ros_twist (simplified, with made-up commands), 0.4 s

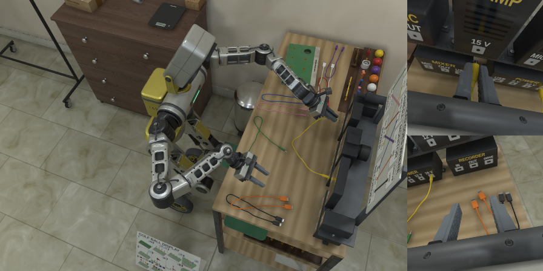R 500 -240 1005, 82 -2 -57, -2 -100 0, 45. L 710 161 990, 82 -1 -57, -2 -100 -1, 11. Base. Camera 582 -847 2292, -26 47 -84, 93 37 -7

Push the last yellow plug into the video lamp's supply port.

right_twist: {linear: {x: 0.000, y: 0.000, z: 0.000}, angular: {x: 0.00, y: 0.00, z: 0.00}}
right_gripper: {position: 0.045}
left_twist: {linear: {x: 0.016, y: -0.001, z: -0.005}, angular: {x: 0.00, y: 0.00, z: 0.00}}
left_gripper: {position: 0.000}
cmd_vel: {linear: {x: 0.000, y: 0.000}, angular: {z: 0.000}}
